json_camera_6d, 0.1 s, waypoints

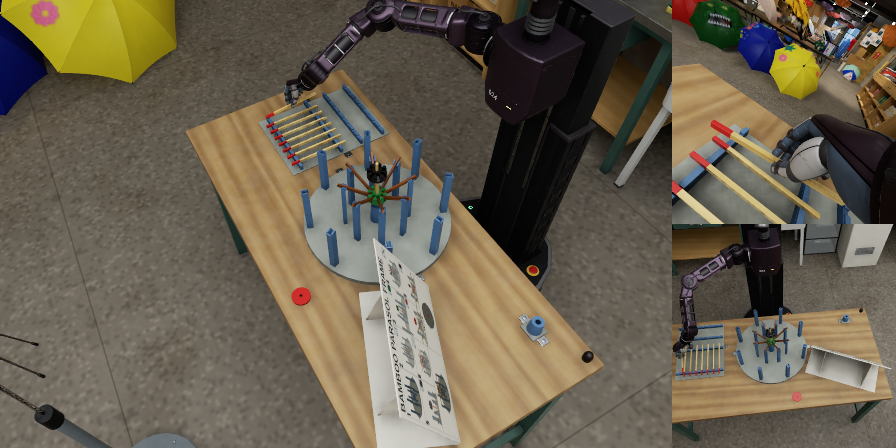R -152 -415 1846, -17 68 71, -56 -66 51, 3, tips 13 32 105, 20 48 105, 6 48 106, -8 35 51, -18 34 46. Base. Camera 1310, -6 -58 -81
{"arm": {"position": [-0.152, -0.415, 1.846], "rotation": [-0.815, 0.311, -0.489, -0.555, -0.660, 0.506], "gripper": 0.003, "thumb": [0.013, 0.032, 0.105], "index": [0.020, 0.048, 0.105], "middle": [0.006, 0.048, 0.106], "ring": [-0.008, 0.035, 0.051], "little": [-0.018, 0.034, 0.046]}, "base": [0.000, 0.000, 0.000]}

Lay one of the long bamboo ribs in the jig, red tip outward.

{"arm": {"position": [-0.125, -0.399, 1.794], "rotation": [-0.724, 0.416, -0.550, -0.677, -0.579, 0.453], "gripper": 0.000, "thumb": [0.013, 0.037, 0.103], "index": [0.020, 0.045, 0.105], "middle": [0.005, 0.045, 0.105], "ring": [-0.008, 0.035, 0.051], "little": [-0.018, 0.033, 0.046]}, "base": [0.000, -0.001, 0.000]}
